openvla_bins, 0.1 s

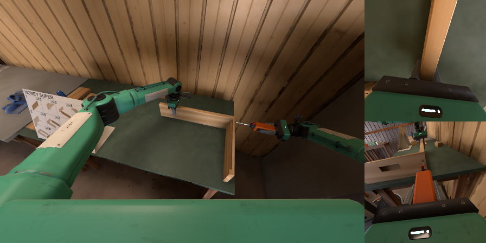R 476 39 735, -93 -5 36, 28 -74 61, 42. L -50 -65 840, -1 65 76, -27 73 -62, 22. Base. Head 0 50. Camera 1460, 0 -64 -77

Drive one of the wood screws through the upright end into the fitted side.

128 128 128 128 128 128 74 128 128 128 128 128 128 0 128 128 128 128 128
